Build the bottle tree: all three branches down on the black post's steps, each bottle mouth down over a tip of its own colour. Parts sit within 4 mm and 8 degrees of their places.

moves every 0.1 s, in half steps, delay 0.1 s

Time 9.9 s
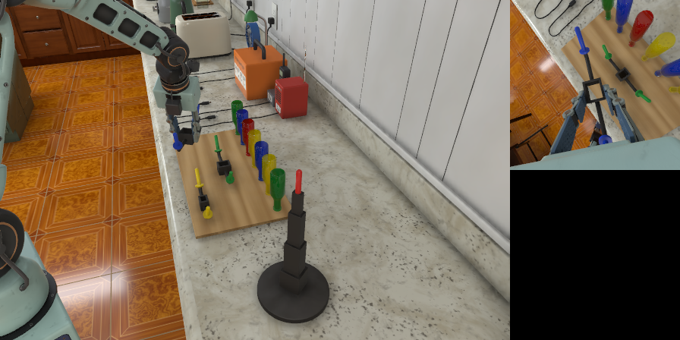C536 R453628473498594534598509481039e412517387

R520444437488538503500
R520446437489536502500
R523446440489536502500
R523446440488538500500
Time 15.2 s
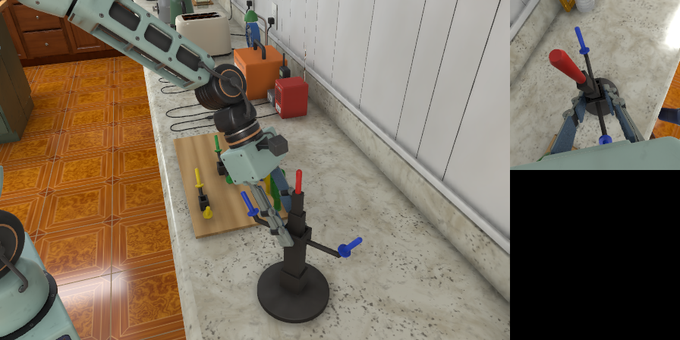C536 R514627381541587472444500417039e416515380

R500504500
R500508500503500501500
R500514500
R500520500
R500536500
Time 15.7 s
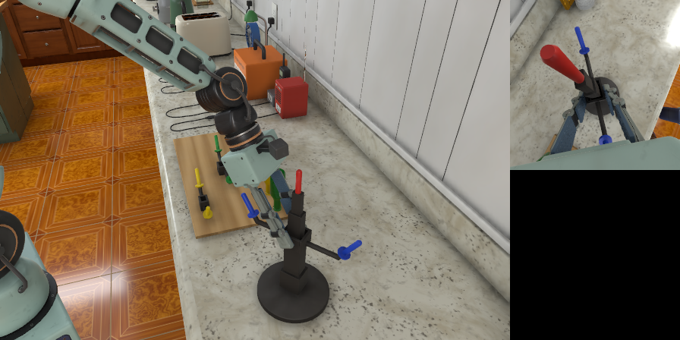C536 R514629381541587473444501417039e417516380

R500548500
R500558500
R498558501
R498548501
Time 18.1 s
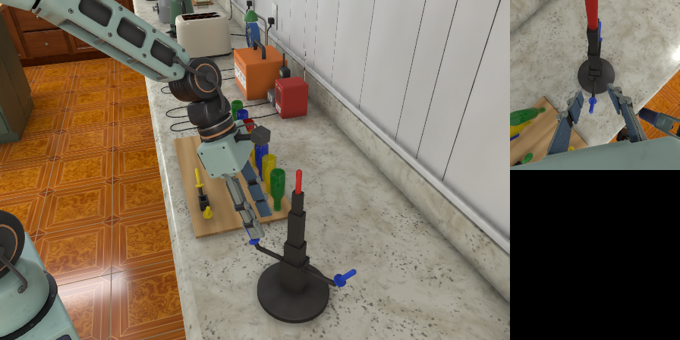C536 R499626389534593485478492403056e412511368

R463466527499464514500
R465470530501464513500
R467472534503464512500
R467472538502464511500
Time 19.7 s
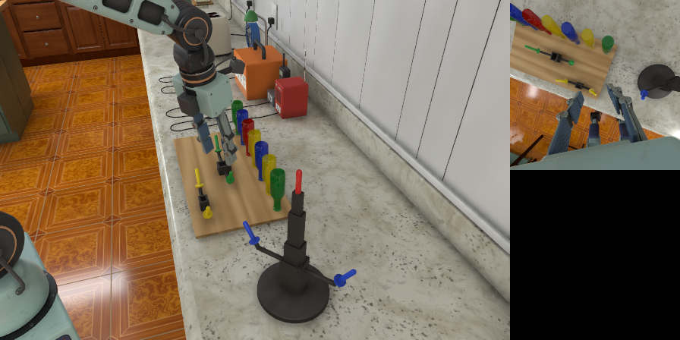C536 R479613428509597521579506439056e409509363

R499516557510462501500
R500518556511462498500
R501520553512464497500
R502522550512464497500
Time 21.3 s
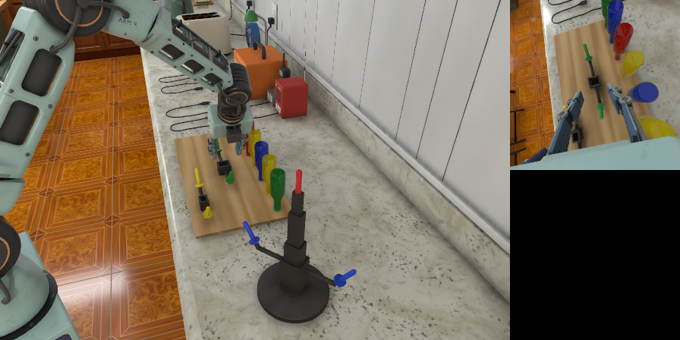C536 R479643472486586548596501527056e437528390

R498502501
hold
hold
hold
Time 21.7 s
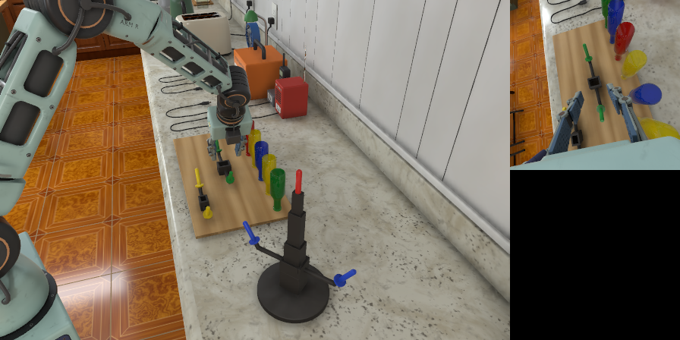C536 R478643472486586549596500527056e438529390

R498514508
R496530516
R493548527
R491556531
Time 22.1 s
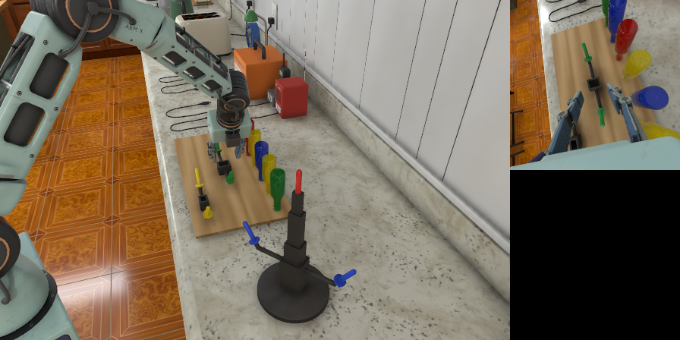C536 R478649476486586548596501527056e440532394

R491556531
R491550528500500500500
R494536522
R495524515
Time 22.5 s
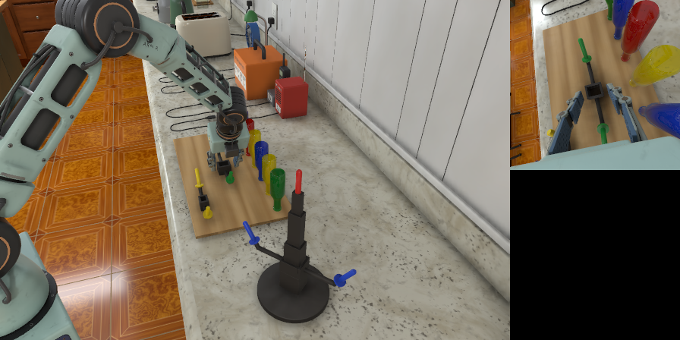C536 R476659481486586548596501527056e443538398

R499512505
hold
R500500500
hold
R500500500500500500472
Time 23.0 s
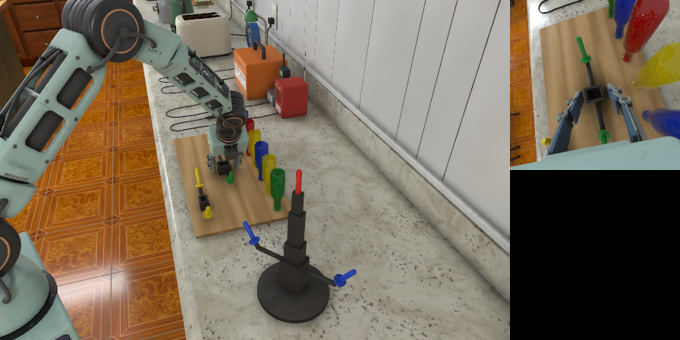C536 R475662483486586548596501527056e444541400

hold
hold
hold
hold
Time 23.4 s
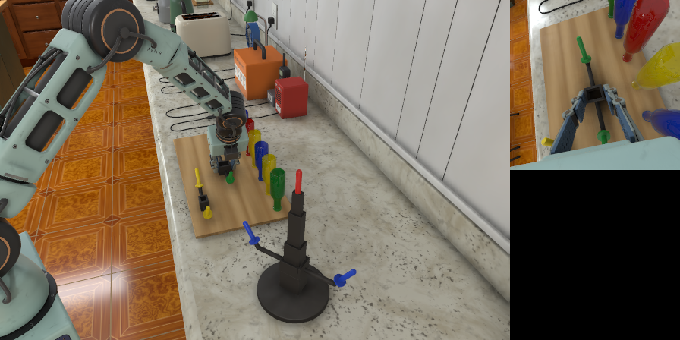C536 R475662483486586548596501527037e444541400

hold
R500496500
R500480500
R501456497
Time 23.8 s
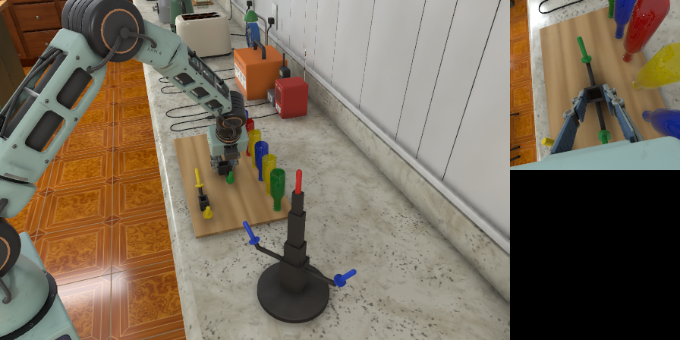C536 R475662483486586548596501527037e444541400

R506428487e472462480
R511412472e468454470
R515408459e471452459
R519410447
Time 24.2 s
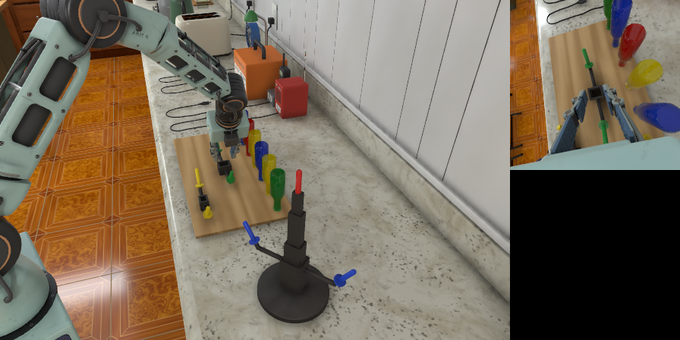C536 R477645479486586549596500527034e437530393

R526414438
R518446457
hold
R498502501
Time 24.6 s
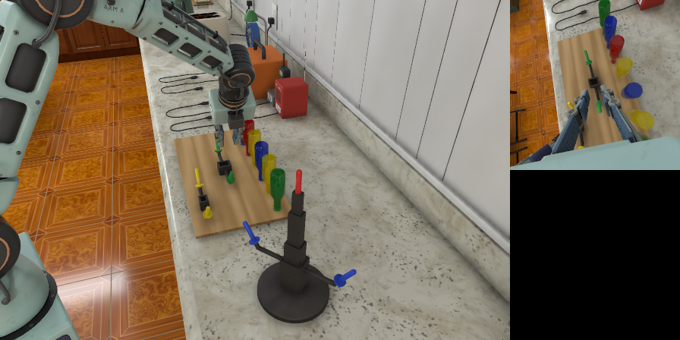C536 R481630468487586549596500527028e434524386

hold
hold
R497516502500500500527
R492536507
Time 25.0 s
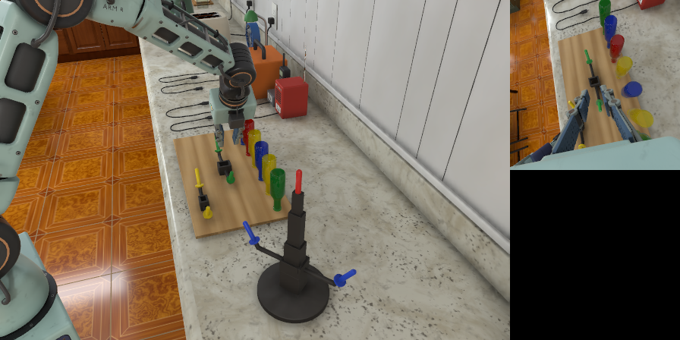C536 R481631468486586549596501527028e434524386

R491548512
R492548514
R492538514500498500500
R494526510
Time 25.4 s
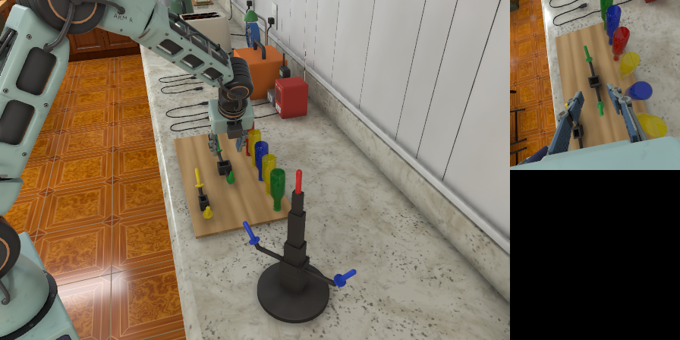C536 R479640471486586548596501527055e437527389

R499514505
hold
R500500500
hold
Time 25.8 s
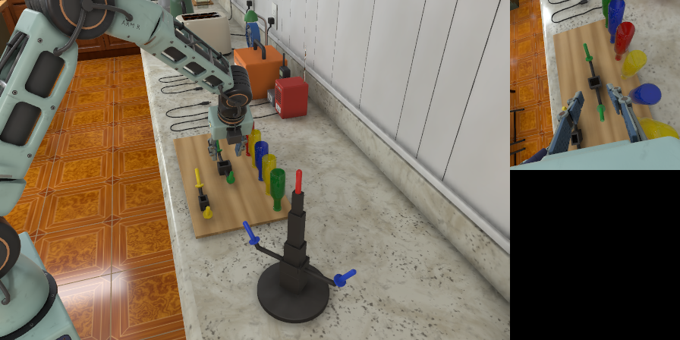C536 R479643472485586548596501528055e438529390

hold
R498514508
R494530517
R491546528
R492556533
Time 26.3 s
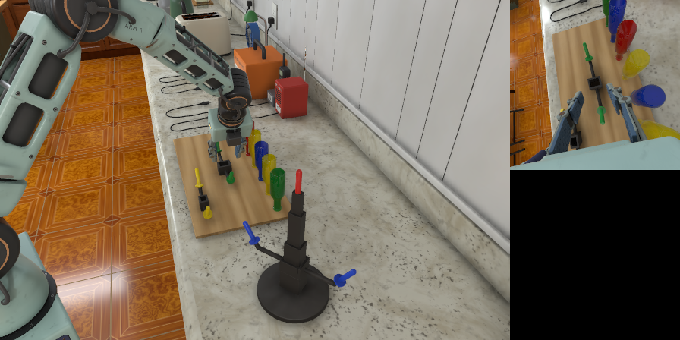C536 R478646474485586548596501528055e439531392

R490558534
R491552528
R494536522501502497500
R497524514
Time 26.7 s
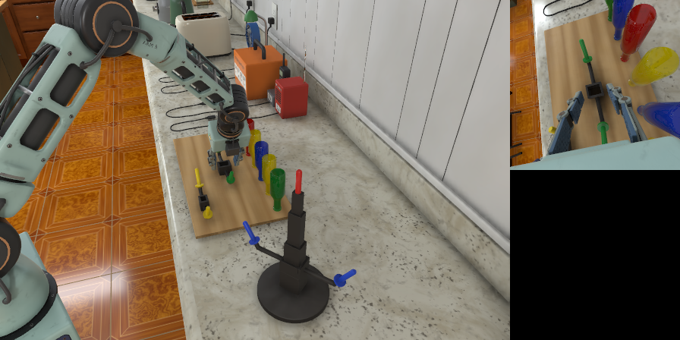C536 R476658481485586548596501528055e443539398

R498512508
R499504503
hold
hold
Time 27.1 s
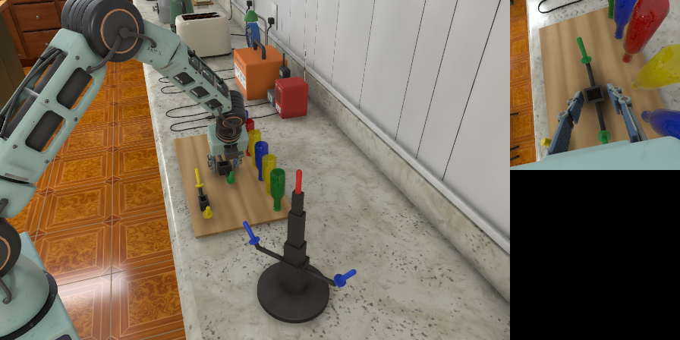C536 R476662483486587548596500527055e444541400

R500500500500500500473
hold
hold
hold
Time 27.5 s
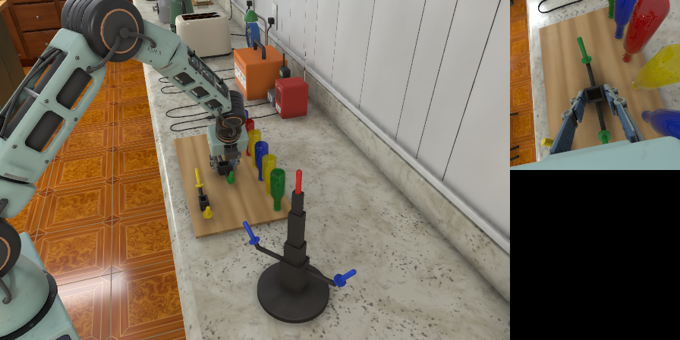C536 R475662483486587548596500527037e444541400

hold
hold
R502488499
R502470499e485486498
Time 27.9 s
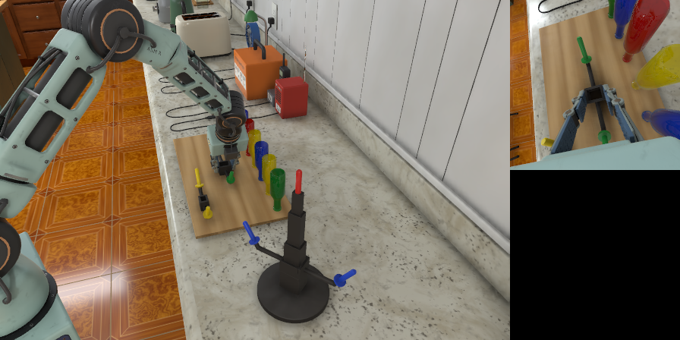C536 R476662483486587548596500527037e444541400

R503442493e474470488
R506418483e473458474
R514408464e472452461
R520406451
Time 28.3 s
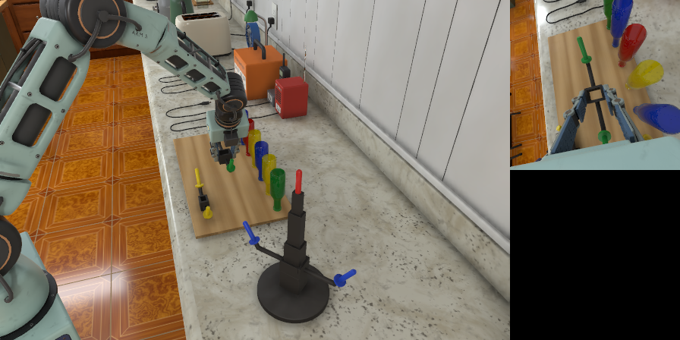C536 R477648480487587548596500527037e439535397

R524410442
R526414434
R528418425
R529424424498502501500
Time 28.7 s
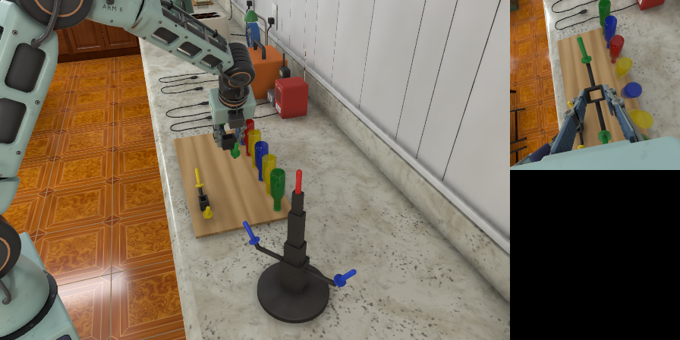C536 R482629467487586549596500527037e434524386

R530428422498508501500
R534430420496516500500
R533432415496524500500
R533436415496530500500
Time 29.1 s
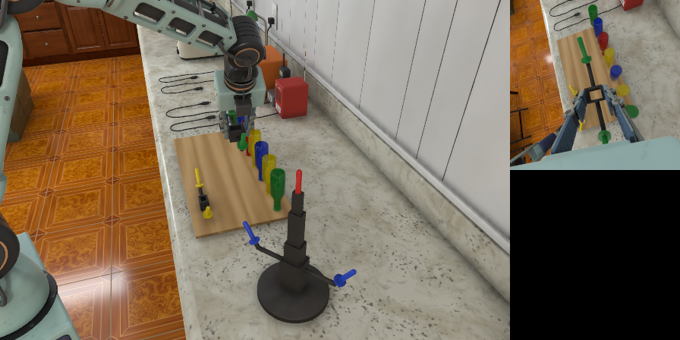C536 R489611448492587548599500516037e426515371

R535438414496534500500
R536438411496534500500
R536442411497534499500
R536444411499534498500
